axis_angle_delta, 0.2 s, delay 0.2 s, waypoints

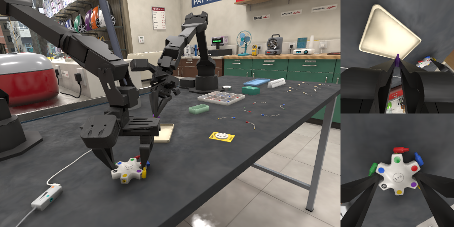R 449 -263 17, 0 -1 -100, 72 70 -1, 62. L 330 -95 67, 15 -54 -83, 92 -23 31, 7. Camera 796 -422 255, -73 60 -32, 65 76 -6

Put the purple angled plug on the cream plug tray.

right position: 0.0 0.1 2.4; rotation: 0.00 -0.46 0.89 0.1; gripper: 6.6
left position: 0.3 -0.1 -2.1; rotation: -0.06 0.07 1.00 4.6; gripper: 0.0
